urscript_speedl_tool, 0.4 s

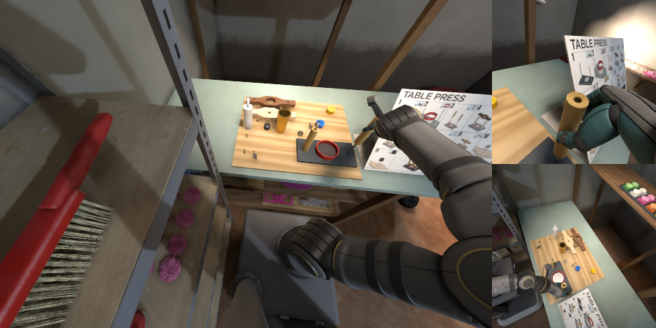R 427 422 393, -8 86 51, 98 -2 19, 19, tips 13 22 105, 17 54 105, 4 54 106. Base. Camera 1393, 0 86 51, 100 0 0

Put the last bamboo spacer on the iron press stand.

speedl(in_tool([-0.063, -0.003, 0.107, 0.00, 0.00, 0.00]), a=5)
rq_move(241)
set_thumb([0.000, 0.000, 0.000])
set_index([0.000, 0.000, 0.000])
set_middle([0.000, 0.000, 0.000])
set_base([0.000, 0.000, 0.000])
